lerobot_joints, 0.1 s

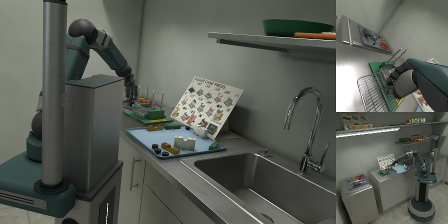R joints 98 20 100 12 2, -10 -622 1027, -1 -18 -98, -16 -97 18, 8, tips 15 34 124, 21 57 125, 3 58 125. Torso joints 571. Base. Camera -459 789 1371, 16 -96 -25, -97 -20 12
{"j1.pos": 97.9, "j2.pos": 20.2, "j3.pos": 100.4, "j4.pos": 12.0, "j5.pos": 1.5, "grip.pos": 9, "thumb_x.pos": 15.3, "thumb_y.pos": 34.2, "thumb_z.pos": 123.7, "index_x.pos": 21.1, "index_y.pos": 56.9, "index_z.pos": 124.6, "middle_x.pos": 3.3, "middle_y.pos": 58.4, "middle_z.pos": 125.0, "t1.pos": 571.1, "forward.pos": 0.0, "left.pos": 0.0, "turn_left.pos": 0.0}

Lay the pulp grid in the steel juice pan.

{"j1.pos": 96.9, "j2.pos": 24.4, "j3.pos": 93.1, "j4.pos": 16.3, "j5.pos": 3.0, "grip.pos": 0, "thumb_x.pos": 15.9, "thumb_y.pos": 49.7, "thumb_z.pos": 118.4, "index_x.pos": 20.3, "index_y.pos": 48.8, "index_z.pos": 121.6, "middle_x.pos": 4.1, "middle_y.pos": 51.0, "middle_z.pos": 121.5, "t1.pos": 571.1, "forward.pos": 0.0, "left.pos": 0.0, "turn_left.pos": 0.0}
